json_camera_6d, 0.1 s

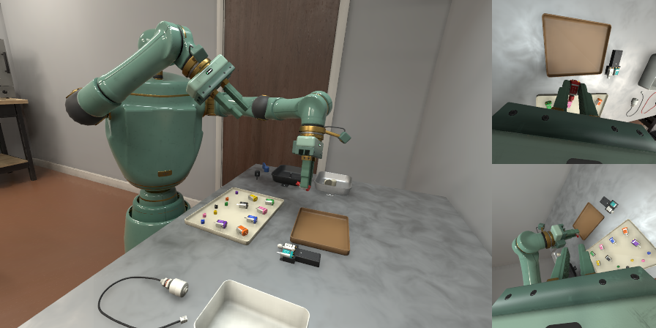R -13 -129 595, 72 68 16, -61 72 -33, 18. L 163 53 682, -12 99 -1, -47 -6 -88, 19. Camera 358, 4 -95 -30
{"right": {"position": [-0.013, -0.129, 0.595], "rotation": [0.342, -0.140, -0.929, -0.608, 0.721, -0.332], "gripper": 0.018}, "left": {"position": [0.163, 0.053, 0.682], "rotation": [0.876, 0.102, -0.471, -0.468, -0.061, -0.882], "gripper": 0.019}}

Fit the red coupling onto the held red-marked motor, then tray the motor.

{"right": {"position": [-0.013, -0.129, 0.595], "rotation": [0.343, -0.140, -0.929, -0.608, 0.721, -0.333], "gripper": 0.018}, "left": {"position": [0.170, 0.067, 0.684], "rotation": [0.803, 0.060, -0.593, -0.593, -0.026, -0.805], "gripper": 0.000}}
